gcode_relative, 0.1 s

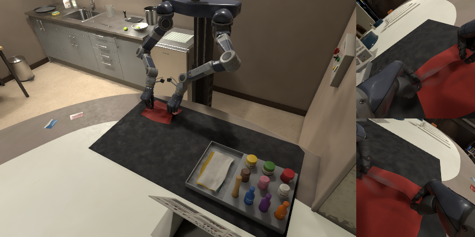R 495 -95 23, 2 20 -98, 100 -5 1, 0, tips 15 38 125, 16 52 126, 7 45 63, -10 42 56, -22 42 51. L 497 70 47, 0 -13 -99, -100 5 0, 0, tips 18 -40 123, 20 -53 125, 7 -45 63, -10 -43 56, -22 -42 51. Base. Camera 1405 709 989, -62 -40 -67, -51 86 -4

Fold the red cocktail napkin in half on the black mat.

T1 G91 G1 X0.2 Y0.2 Z4.9 A-0.2 B-0.1 C0.5 S0.0
T2 G91 G1 X-0.2 Y0.1 Z2.0 A-0.2 B0.0 C0.2 S0.0
